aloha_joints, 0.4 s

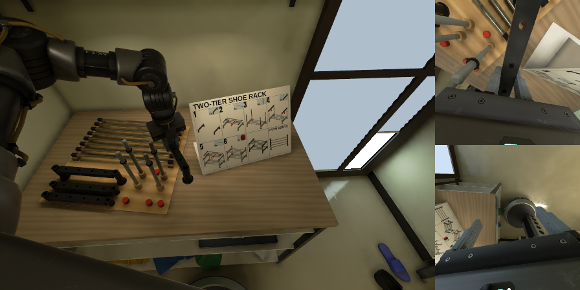R joints 151 59 -133 126 -84 29 -155, 383 -420 394, 0 0 -100, -84 -54 0, 110. L joints 100 35 -114 101 -70 5 18, 525 272 182, 0 0 -100, 68 -74 0, 26. Torso joints 844. Head 13 49. Camera 126 17 706, 64 14 -76, 22 -98 0
[1.747, 0.608, -1.997, 1.764, -1.224, 0.081, 0.312, 0.23, 2.635, 1.028, -2.322, 2.205, -1.463, 0.512, -2.710, 1.00, 0.844, 0.221, 0.861]

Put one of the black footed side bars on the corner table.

[1.666, 0.528, -2.037, 1.983, -1.151, -0.083, 0.285, 0.00, 2.641, 1.023, -2.320, 2.199, -1.467, 0.521, -2.714, 1.00, 0.840, 0.221, 0.861]
